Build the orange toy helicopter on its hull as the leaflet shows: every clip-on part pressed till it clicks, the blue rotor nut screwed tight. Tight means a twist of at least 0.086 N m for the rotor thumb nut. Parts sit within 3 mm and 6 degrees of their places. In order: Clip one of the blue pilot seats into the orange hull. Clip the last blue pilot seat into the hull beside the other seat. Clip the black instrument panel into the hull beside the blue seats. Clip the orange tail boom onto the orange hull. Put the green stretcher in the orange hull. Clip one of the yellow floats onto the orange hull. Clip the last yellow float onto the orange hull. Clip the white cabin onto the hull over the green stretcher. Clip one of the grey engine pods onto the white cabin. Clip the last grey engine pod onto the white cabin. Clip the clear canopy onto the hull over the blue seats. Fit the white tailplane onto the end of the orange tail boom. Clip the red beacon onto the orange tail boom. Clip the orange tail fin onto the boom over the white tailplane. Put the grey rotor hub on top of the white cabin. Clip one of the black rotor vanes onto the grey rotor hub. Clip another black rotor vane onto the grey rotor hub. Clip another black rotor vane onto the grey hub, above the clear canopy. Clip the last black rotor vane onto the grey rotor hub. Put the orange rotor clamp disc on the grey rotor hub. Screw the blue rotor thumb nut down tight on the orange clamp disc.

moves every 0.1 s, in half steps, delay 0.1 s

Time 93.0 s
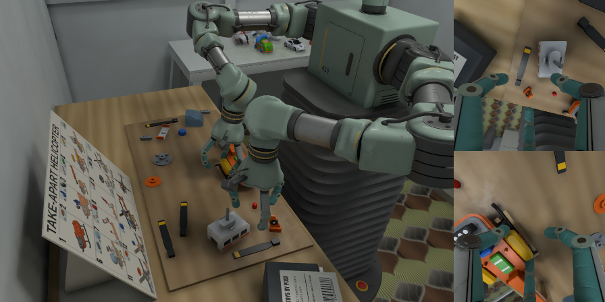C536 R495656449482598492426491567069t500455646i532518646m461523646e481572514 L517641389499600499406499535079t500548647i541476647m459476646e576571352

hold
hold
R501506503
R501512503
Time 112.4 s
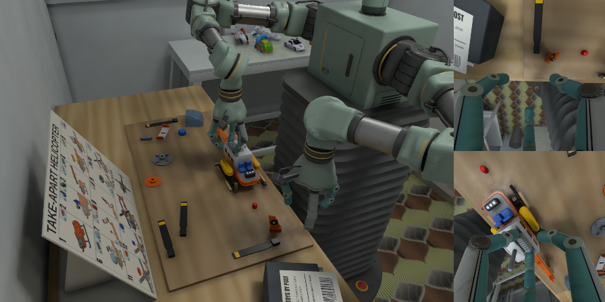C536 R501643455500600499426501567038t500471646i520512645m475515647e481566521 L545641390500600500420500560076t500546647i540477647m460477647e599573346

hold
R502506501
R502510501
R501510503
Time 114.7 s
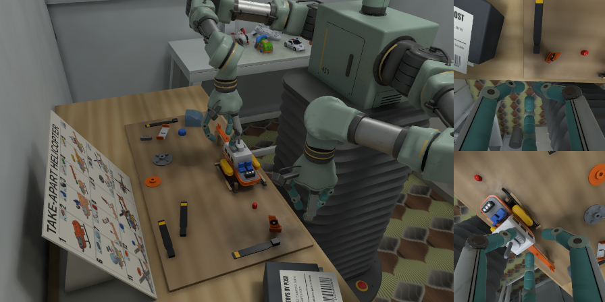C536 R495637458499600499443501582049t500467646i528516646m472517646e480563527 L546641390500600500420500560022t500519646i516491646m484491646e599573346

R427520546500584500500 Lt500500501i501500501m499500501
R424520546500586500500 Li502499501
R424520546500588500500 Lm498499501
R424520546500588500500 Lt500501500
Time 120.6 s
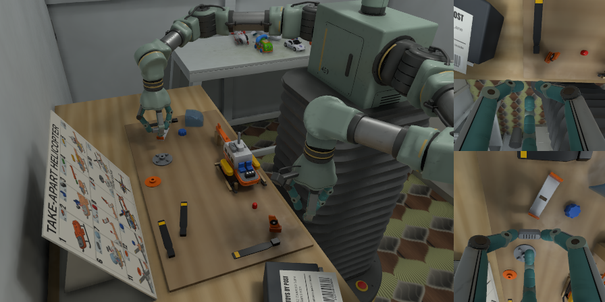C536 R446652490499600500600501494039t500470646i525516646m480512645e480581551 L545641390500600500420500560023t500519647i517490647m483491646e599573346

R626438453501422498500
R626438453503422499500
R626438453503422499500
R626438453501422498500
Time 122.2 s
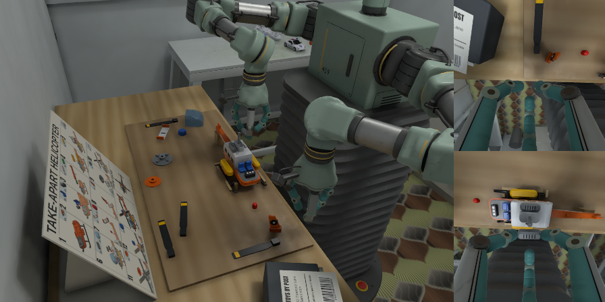C536 R516637461499600500509501600039t500470646i525516646m480512645e480567521 L545641390500600500420500560023t500519647i517490647m483491646e598573346

hold
hold
hold
hold
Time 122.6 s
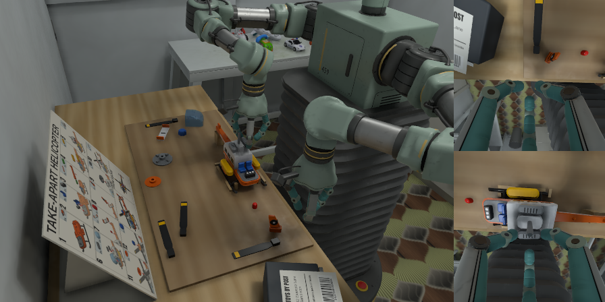C536 R516642461499600499509501600040t500470646i526515647m480512645e480569520 L546641390500600500420500560023t500519647i517490647m483491646e599573346

hold
hold
hold
R499496502
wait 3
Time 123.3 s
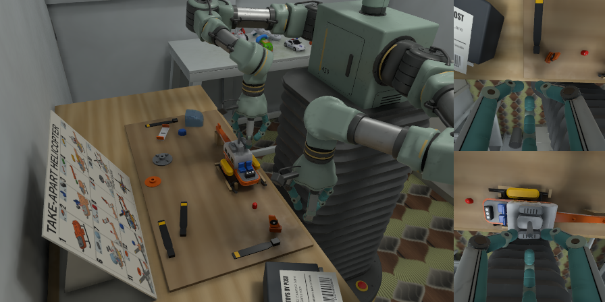C536 R516641461499600499509501600040t500470646i526515647m480512645e480569520 L545641390500600500420500560023t500519647i517490647m483491646e599573346

R502500501500504500500i495495498
R502502501501506498500
R502508501
R502510501
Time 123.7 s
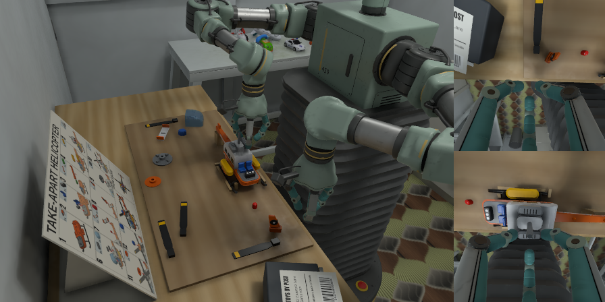C536 R516642461499600500511500599039t500470646i526515646m480512645e480570520 L545641390500600500420500560023t500519647i517490647m483491646e599573346

R502508501
hold
R501500503
hold
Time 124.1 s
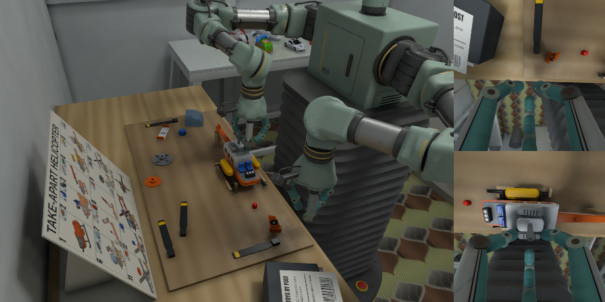C536 R516643461500600500512500599039t500470646i525515646m480512645e480571520 L545641390500600500420500560023t500519647i517490647m483491646e599573346

hold
R501506503
R501512503
hold
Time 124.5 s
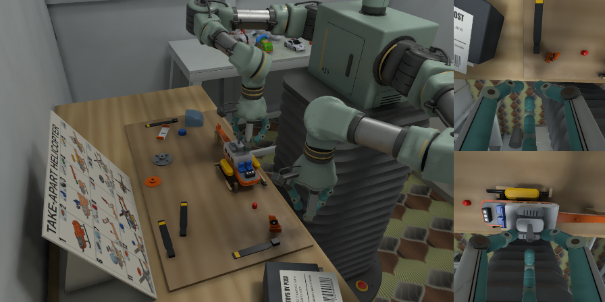C536 R516644461500600500511500599039t500470646i525515646m480512645e480572520 L546641390500600500420500560023t500519647i517490647m483491646e599573346

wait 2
R501502503t500503499i498495499
R501498503t500501500i499498500
Rt500499500i501500500m499500500
Rt500498500i502501500m498501500
R501492503t500498500
R501484503
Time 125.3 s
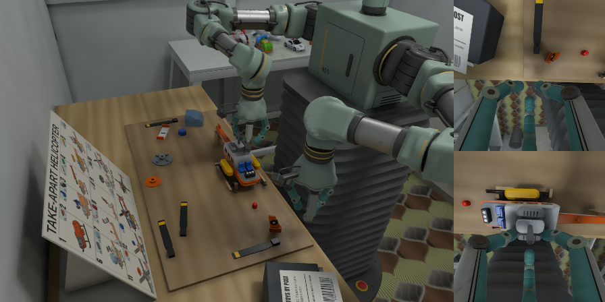C536 R516644461499600500511500599042t500469646i526517646m479512645e480572520 L545641390500600500420500560023t500519647i517490647m483491646e598573346

R501470503
R502464501i501500500m496502501
R503470502m495503501
Ri502500501m495503502
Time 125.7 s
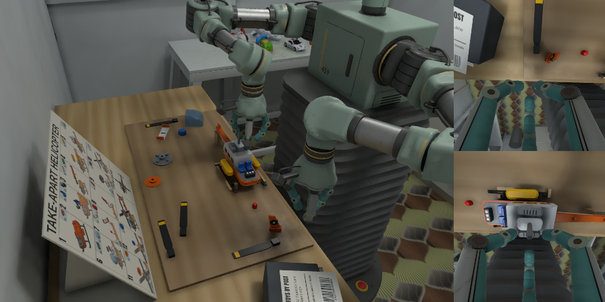C536 R515640461500600500511500599045t500468646i527517646m476514645e480568520 L545641390500600500420500560023t500519647i517490647m483491646e599573346

hold
R501496503m498501501
hold
Rt500499501
R501486503t500491501i507504500m492505500
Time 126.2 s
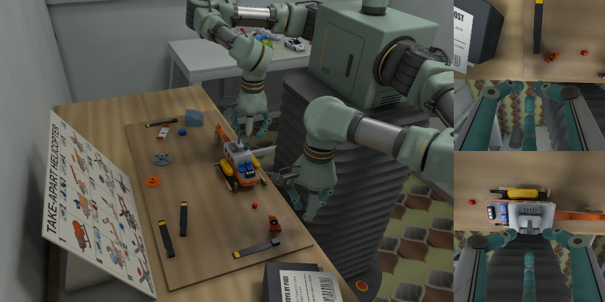C536 R516639461500600500511500599049t500467646i529517647m472516647e480568520 L545641390500600500420500560023t500519647i517490647m483491646e599573346

R501466503t500484500i513507500m486508500
R496442509499502502500t500487500m488507500
R490420520500504500500
R473426545500508500500
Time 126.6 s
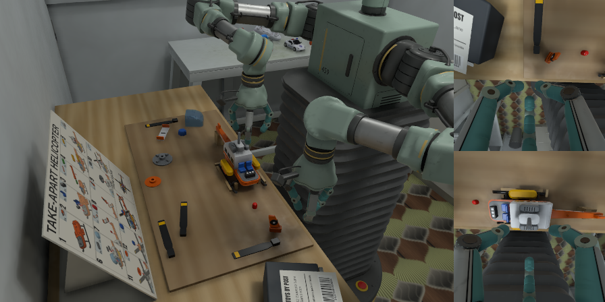C536 R515632462499600500512500599078t500453647i540524647m459523647e481563522 L545641390500600500420500560023t500519647i517490647m483491646e599573346

R452454574500512500500
R434490600500516500500
R427518612500518500500
R425534616500520500500
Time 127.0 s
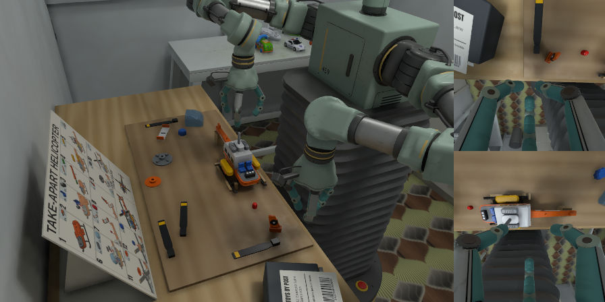C536 R505627475499600500520501598079t500452647i541524647m459524647e480560541 L545641390500600500420500560023t500519647i517490647m483491646e598573346

R425542616502520501500
R426544614502520501500
R426546614502520501500
R426546614500520500500
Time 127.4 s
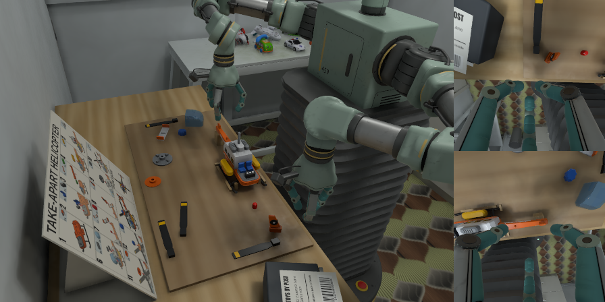C536 R493635494499600500531500595079t500452647i541524647m459524647e483565563 L545641390500600500420500560023t500519647i517490647m483491646e599573346

R423546614500520500500
R425546616500520500500
R425544616500520500500
R426542609500520500500
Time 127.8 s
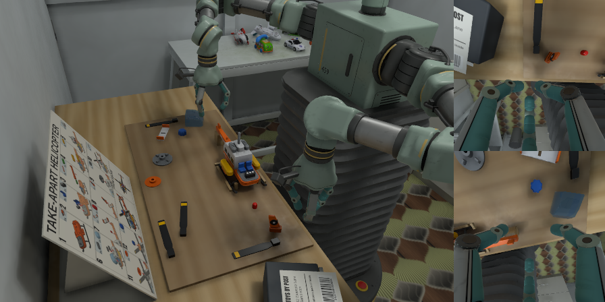C536 R480642513500600500542500591079t500452647i541524647m459524647e490570581 L545641390500600500420500560023t500519647i517490647m483491646e599573346

R432540604502518501500
R444540585502514501500
R461540560502510501500
R477534535
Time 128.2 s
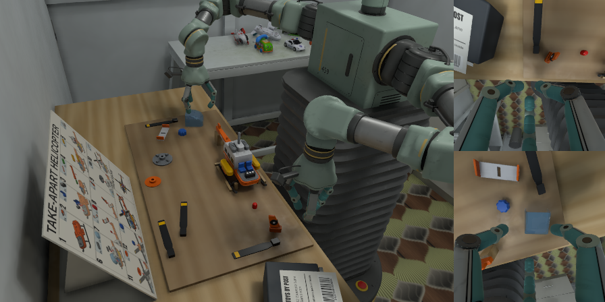C536 R470650528500600500550500587079t500452647i541524647m459524647e496574591 L545641390500600500420500560023t500519647i517490647m483491646e599573346

R489522517
hold
hold
hold
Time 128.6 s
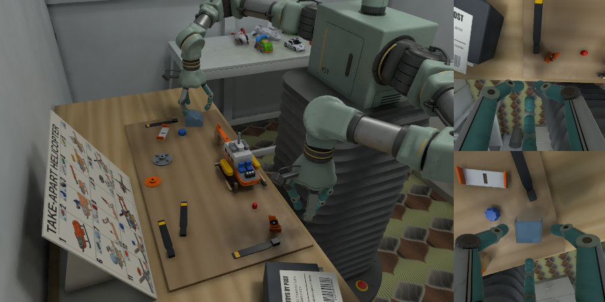C536 R469653530500600501551500586079t500452647i541524647m459524647e497576592 L545641390500600500420501560023t500519647i517490647m483491646e599573346

hold
hold
R503496499
R504496498
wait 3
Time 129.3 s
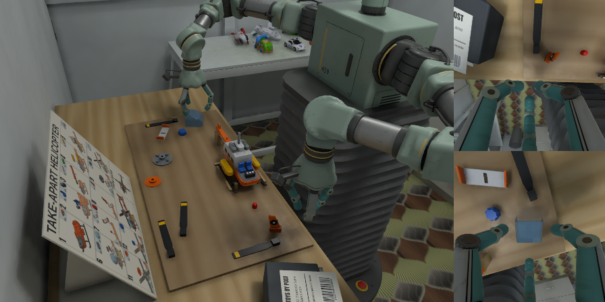C536 R469652529500600501551500586079t500452647i541524647m459524647e497576592 L545641390500600500420501560023t500519647i517490647m483491646e599573346

hold
R502514501
R502530501
R502546501497502501500
R502552501e494520491
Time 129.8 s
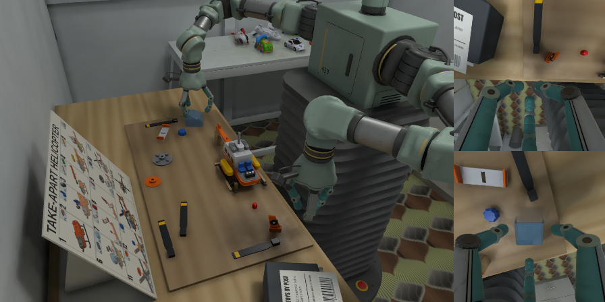C536 R469657529500600500551500586079t500452647i541524647m459524647e496577591 L545641390500600500420500560023t500519647i517490647m483491646e599573346

R502548501499500502500
R502536501
R503522499
hold
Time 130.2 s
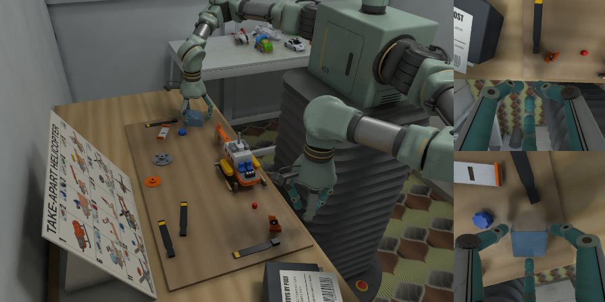C536 R469664529499600500551500586079t500452647i541524647m459524647e496580590 L545641390500600500420501560023t500519647i517490647m483491646e599573346

hold
R502498501
R502498501
hold
Rt500505500i496497500m504498500
hold
Rt500505500i496497500m504497500
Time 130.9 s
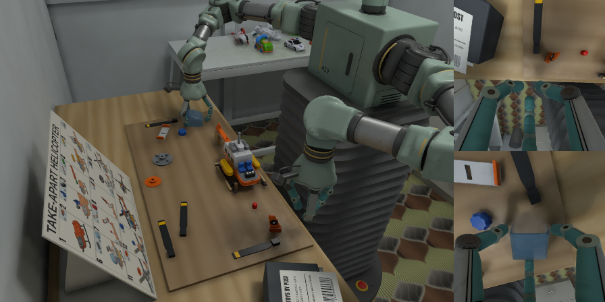C536 R469664529499600500551500586075t500455647i540523647m460523647e495580590 L545641390500600500420501560023t500519647i517490647m483491646e599573346

Rt500505500i495498500m504497500
Rt500505500i495498500m505497500
Rt500502500i499500500m505498500
Rt500502499i498498499m502499499
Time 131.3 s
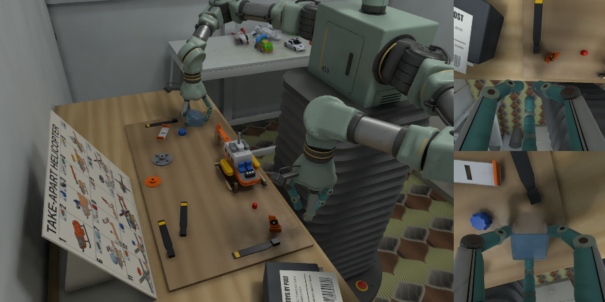C536 R469664529499600500551500586066t500459647i536521647m465520647e495580590 L545641390500600500420501560023t500519647i517490647m483491646e599573346

Rt500506498i493495498m506496498
Rt500507498i491495498m507496498
Rt500506499
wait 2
R502484501
R502466501
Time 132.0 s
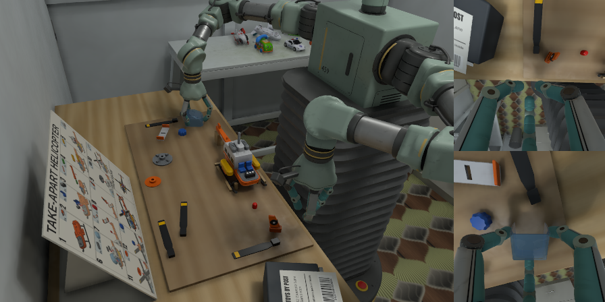C536 R469664529499600500551500586064t500460646i535521646m465520646e496580590 L545641390500600500420501560023t500519647i517490647m483491646e599573346

R502440501
R504418498500502500500
R511398483500506500500
R521386464500514500500
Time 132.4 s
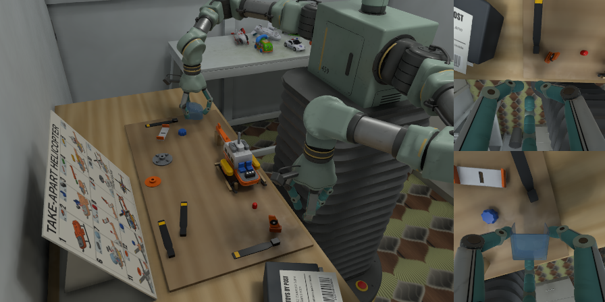C536 R469655529499600500551501586064t500460646i535521646m465520646e496577591 L545641390500600500420501560023t500519647i517490647m483491646e599573346

R537396436501524498500
R550416409501534498500
R559440391501542498500
R566454381500546500500i493494499
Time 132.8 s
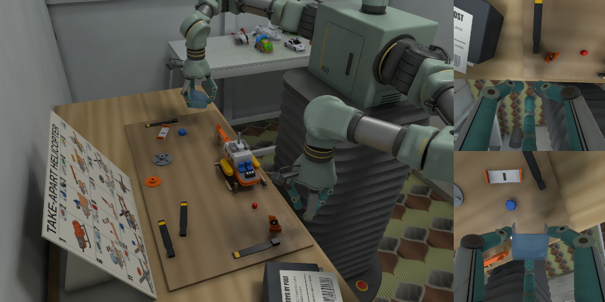C536 R476638516499600500565500576064t500460646i535521646m465520646e492569584 L545641390500600500420501560023t500519647i517490647m483491646e599573346

R568464377500548500500
R569466376500548500500e451486375
R569468376500548500500
R569468376501548498500
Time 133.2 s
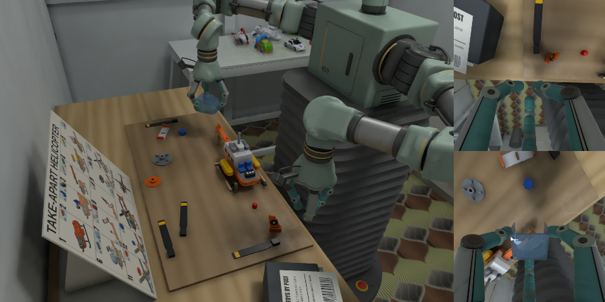C536 R486632495499600501583500555064t500460646i536520647m465520646e483567565 L545641390500600500420501560023t500519647i517490647m483491646e598573346

R569468376500550500500
R569468376500550500500
R569468376500550500500
R569468376500548500500
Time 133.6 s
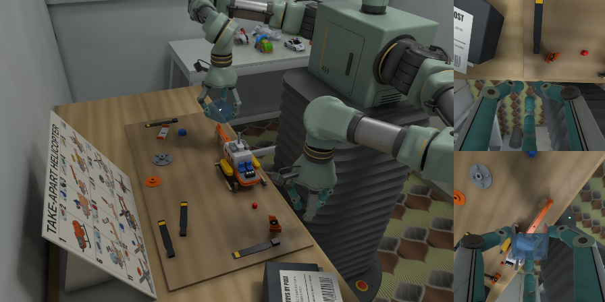C536 R497627474499600501595500530064t500460646i536520647m465520646e479566541 L545641390500600500420501560023t500519647i517490647m483491646e599573346

R569468376498548499500
R569472376498548499500
R568488377500548500500
R565512385500546500500
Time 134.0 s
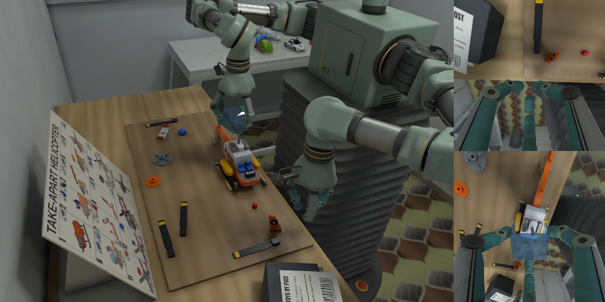C536 R508623453500600502600500503064t500460646i536520647m465520646e481565517 L546641390500600500420500560023t500519647i517490647m483491646e599572346

R550556413500536500500
R532592447498522499500
R515614477
R506616494497504501500
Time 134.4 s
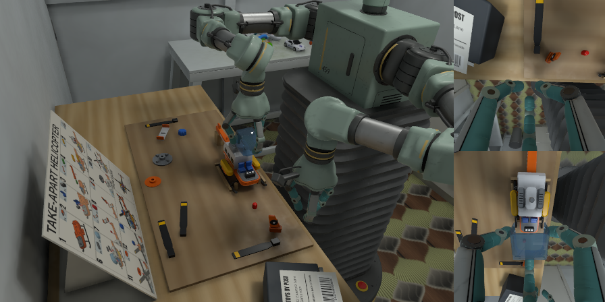C536 R514636441501600502599500487064t500460646i536520647m465520646e484575504 L546641390500600500420500560023t500519647i517490647m483491646e598572346

R502598501
R502576501
R502544501
R503522502500500500500
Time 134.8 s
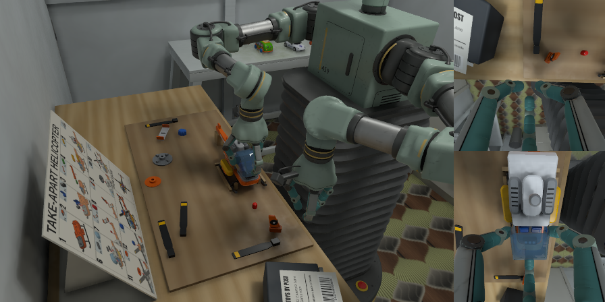C536 R514650441500600502599500486064t500460646i536520647m465520646e485585504 L545641390500600500420500560023t500519647i517490647m483491646e598572346

hold
hold
hold
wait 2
R501496503
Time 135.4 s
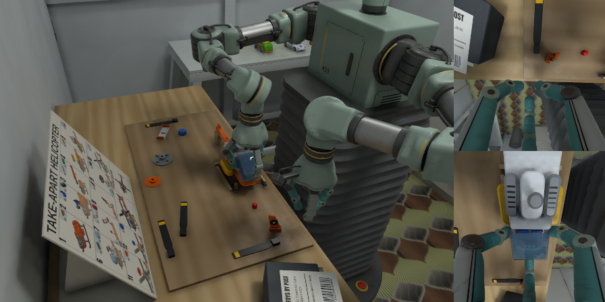C536 R515651441501600502599500486064t500460646i536520647m465520646e485586504 L545641390500600500420500560023t500519647i517490647m483491646e598572346

R499496504
hold
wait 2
R502500504
R501502506501502503500
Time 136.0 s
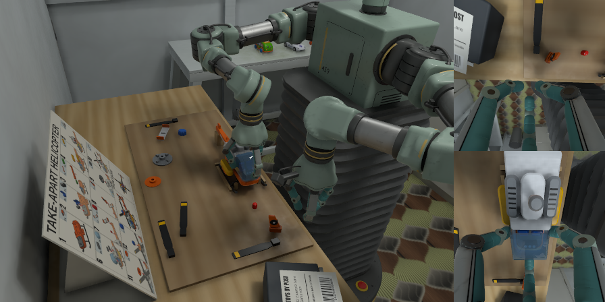C536 R514651441500600502599500486064t500460646i536520647m465520646e485586504 L545641390500600500420500560023t500519647i517490647m483491646e598572346

R501508506
R501510506
R502508504
hold
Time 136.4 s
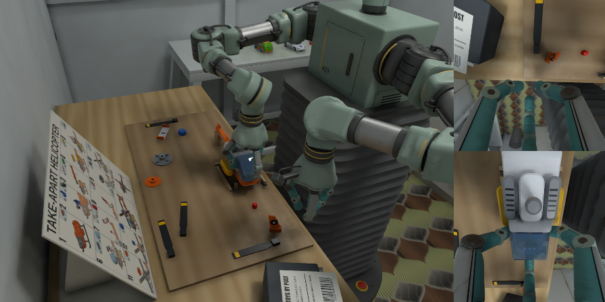C536 R514653442499600502599501486064t500460646i536520647m465520646e485587504 L546641390500600500420500560023t500519647i517490647m483491646e598572346

R501500503
Ri492495498m505496499
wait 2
R501506503
R501512503
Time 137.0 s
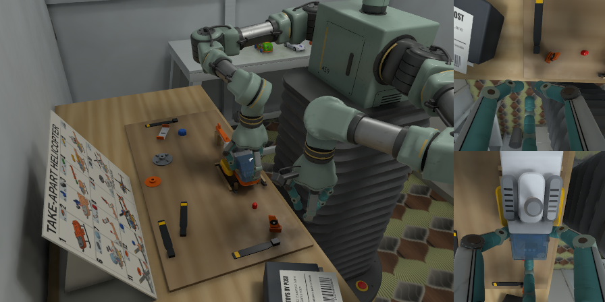C536 R514653442499600502599501486064t500460646i535521647m465519646e485587504 L545641390500600500420500560023t500519647i517490647m483491646e598572346

R501512503
hold
hold
hold
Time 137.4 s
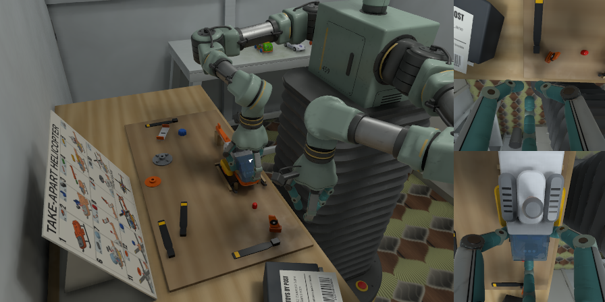C536 R514654441499600502599501486064t500460646i535521646m465519646e485588504 L546641390500600500420500560023t500519647i517490647m483491646e598572346

R501502503t500504499i495496499m504498500
R501498503t500501500i498499500m501499500
R501496503t500499500i501500500m499500500
Rt500498500i502501500m498501500
R502490504t500496500i503501500m497502500
R502480504t500495500i503502500m496502500
R502466504i503501500m497502500
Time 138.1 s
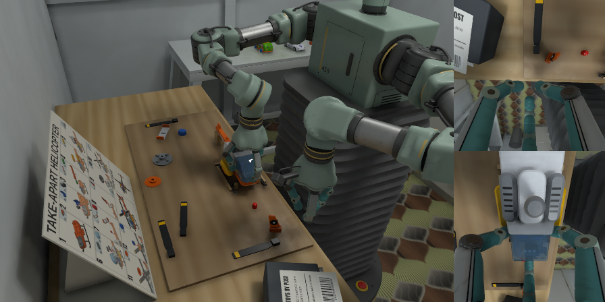C536 R514653442499600502599501486070t500457646i538522646m463521646e485587504 L545641390500600500420500560023t500519647i517490647m483491646e598572346

R501458503
R501452503t500499500
R501452503
R501464503
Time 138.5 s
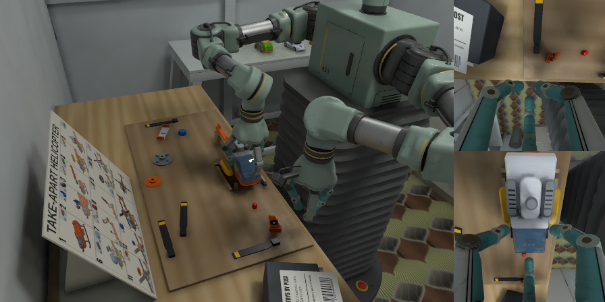C536 R514647442499600502599501486075t500454646i540523646m461522646e485582504 L545641390500600500420500560023t500519647i517490647m483491646e598572346

hold
R502490501m499501500
hold
hold
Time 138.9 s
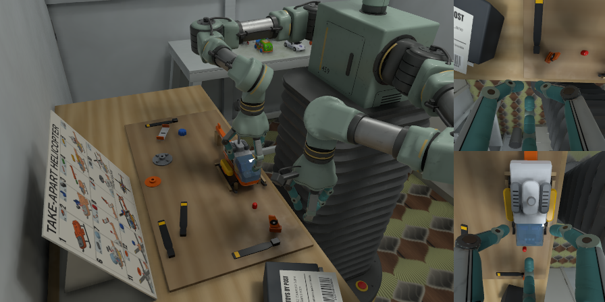C536 R514644442499600502599501486076t500454646i540523646m460523646e485580504 L545641390500600500420500560023t500519647i517490647m483491646e598572346

hold
R502478504t500491500i507504500m493504500
R502456504t500485500i513507500m487508500
R501426503
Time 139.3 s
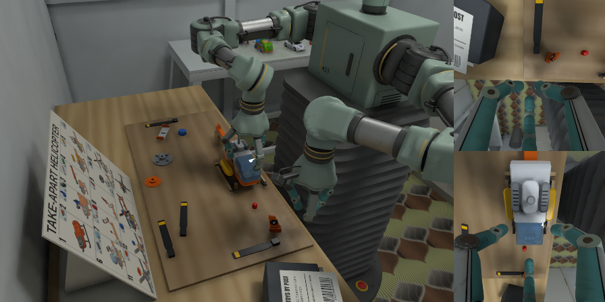C536 R514641441499600502599501486091t500446647i546527646m454526646e485579504 L545641390500600500420500560023t500519647i517490647m483491646e598572346

R497408508500496500500i507504500
R477408524500480500500m498501500
R453420546500462500500
R427456567500444500500
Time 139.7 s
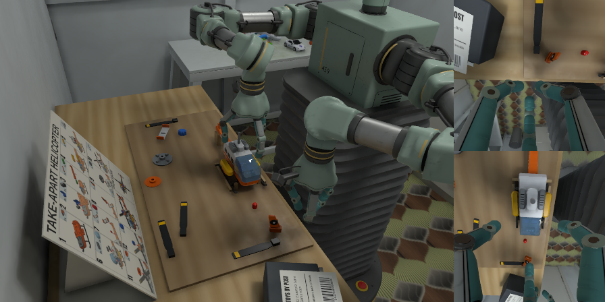C536 R511627444499600502600501494105t500439646i553530647m447530646e484568508 L546641390500600500420500560023t500519647i517490647m483491646e598572346

R413492579500432500500
R405522586501426498500
R403536587501424498500
R404540588500422500500
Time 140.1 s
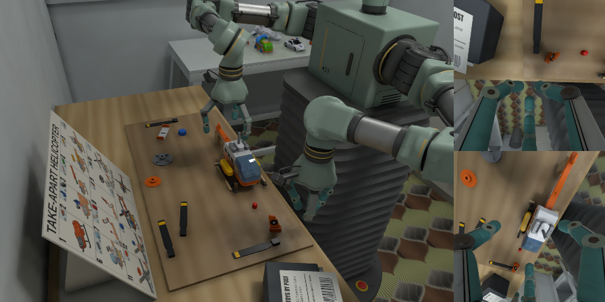C536 R496628457499600502594500533105t500439646i553530647m447530646e480565525 L545641390500600500420500560023t500519647i517490647m483491646e598572346

R405542586500422500500
R405542586500422500500
R403542587500422500500
R403542587498424499500
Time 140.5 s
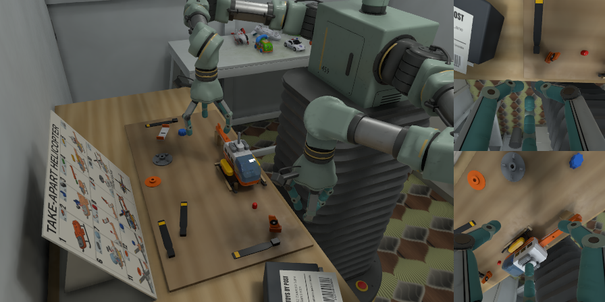C536 R480636471499600501571500571105t500439646i553530647m447530646e479566540 L546641390500600500420500560023t500519647i517490647m483491646e599573346

R404542588498424499500
R404542588500424500500
R404542588500422500500
R404542585500422500500
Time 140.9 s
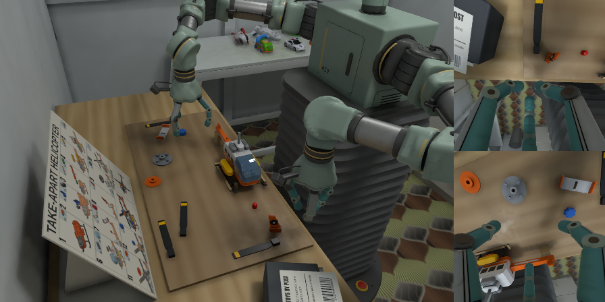C536 R464643485500600500535500594105t500439646i553530647m447530646e480568552 L545641390500600500420500560023t500519647i517490647m483491646e599573345

R404542585500422500500
R403542587499422502500
R405542586499424502500
R410540582499428502500
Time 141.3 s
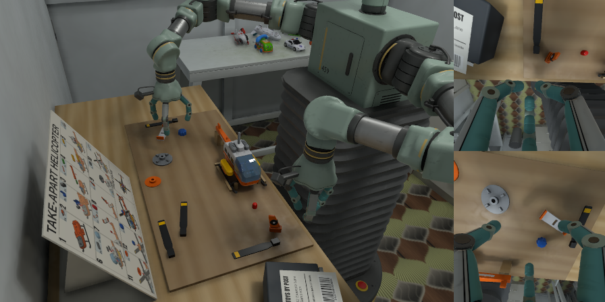C536 R450649497500600500497500600105t500439646i553530647m447530646e481570557 L545641390500600500420500560023t500519647i517490647m483491646e599573345

R420538572500434500500
R440538556502450501500
R462536537502466501500
R482526520
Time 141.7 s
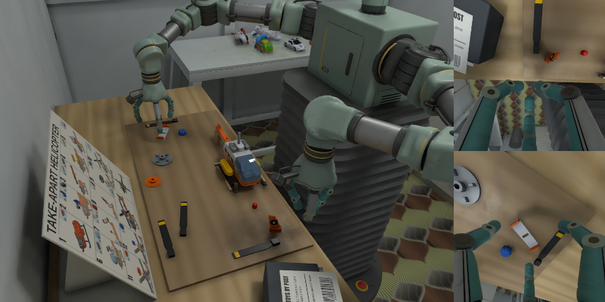C536 R437657509500600500462500592105t500439646i553530647m447530646e481575559 L545641390500600500420500560023t500519647i517490647m483491646e599573346

R492512509
hold
R502500501
hold
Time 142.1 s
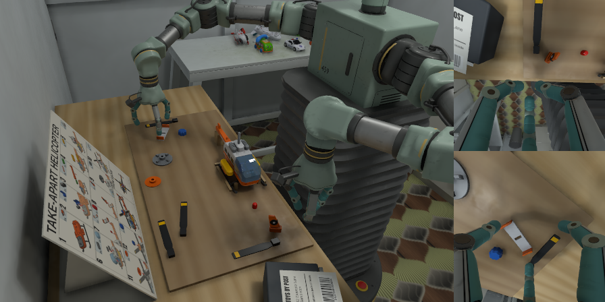C536 R436659510500600501459499591105t500439646i553530647m447530646e481576559 L545641390500600500420500560023t500519647i517490647m483491646e599573346

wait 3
R503496499
hold
hold
R502514501497498501500
R503528502497496501500
R503536502
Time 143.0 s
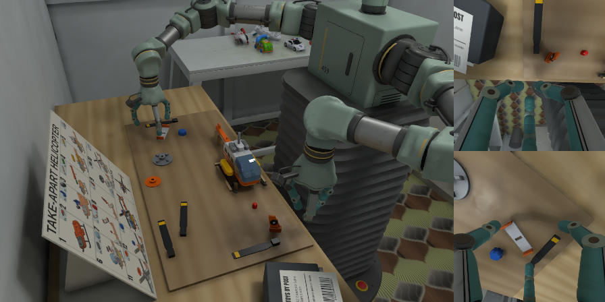C536 R436660510500600500458500591105t500439646i553530647m447530646e481577559 L545641390500600500420500560023t500519647i517490647m483491646e599573346

R502530501
R502520501
R502508501500500500500
hold
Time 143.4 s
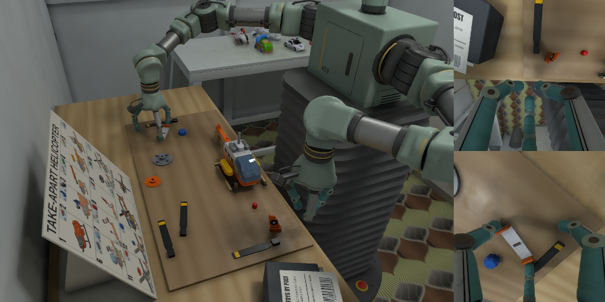C536 R436665510500600500457500590105t500439646i553530647m447530646e481580559 L545641390500600500420501560023t500519647i517490647m483491646e599573346

hold
hold
Rt500507500i493496500m505497500
Ri491495500
Ri495497500m505497500
